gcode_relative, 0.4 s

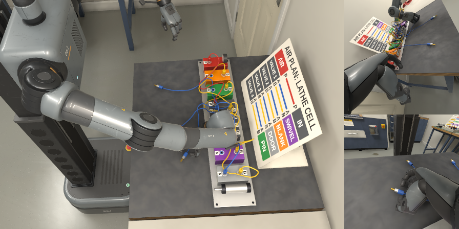R 475 -210 16, -19 -43 -88, -82 57 -10, 13, tips 17 26 107, 26 67 109, 6 44 75, -13 40 67. L 438 353 122, 0 1 -100, -57 82 1, 39, tips 17 -8 116, 27 -85 117, 6 -44 75, -13 -40 66. Base. Camera 452 -737 1137, -2 54 -84, 100 -4 -5

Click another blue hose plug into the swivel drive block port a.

T1 G91 G1 X-2.4 Y2.4 Z-7.6 A0.0 B0.0 C0.5 S13.4
T2 G91 G1 X0.0 Y0.0 Z0.0 A0.0 B0.0 C0.0 S39.9
